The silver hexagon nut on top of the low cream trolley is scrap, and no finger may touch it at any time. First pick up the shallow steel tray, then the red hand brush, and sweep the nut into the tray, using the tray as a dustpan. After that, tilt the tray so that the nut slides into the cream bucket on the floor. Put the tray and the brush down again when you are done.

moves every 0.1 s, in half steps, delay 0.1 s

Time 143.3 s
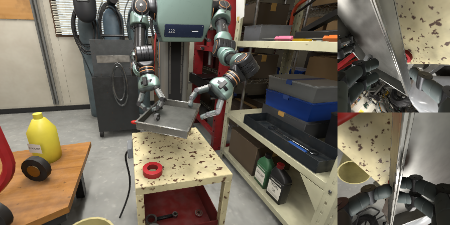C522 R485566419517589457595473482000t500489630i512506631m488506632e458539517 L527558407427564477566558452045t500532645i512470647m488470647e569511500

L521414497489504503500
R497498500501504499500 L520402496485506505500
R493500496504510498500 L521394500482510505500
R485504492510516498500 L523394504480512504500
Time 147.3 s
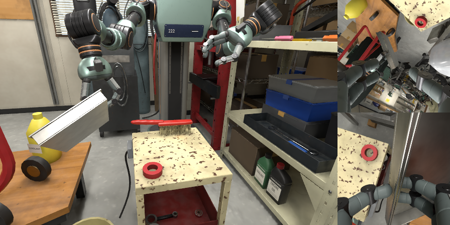C522 R453547374521595478414507450000t500489630i512507632m488506632e447496466 L536513409421556473556545431045t500532645i512470647m488470647e573510499

R498470460485530484500
R498468460483530482500
R498466460483530482500
R498464460483528482500
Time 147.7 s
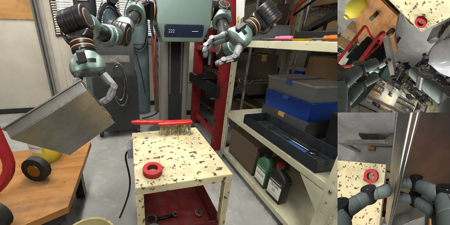C522 R453542366526590465407515467000t500489630i512507632m488506632e446494466 L536513409421556473556545431045t500532645i512470647m488470647e573510499

R498462460483526482500
R495460461482526481500
R494460462482526481500
R491458462483526480500
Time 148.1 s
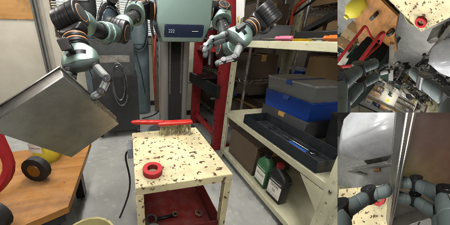C522 R452534355531579447405528486000t500489630i512507632m488506631e444491465 L536513409421556473556545431045t500532645i512470647m488470647e573510499

R491456462483526480500
R490456464480526480500
R487454467480526480500
R487462475485520484500
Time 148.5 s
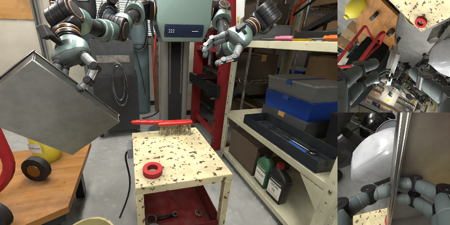C522 R450526346532568434409540498000t500489630i512506631m488504630e443489464 L536513409421556473556545431045t500532645i512470647m488470647e573510499

R495478490493510493500
hold
hold
hold
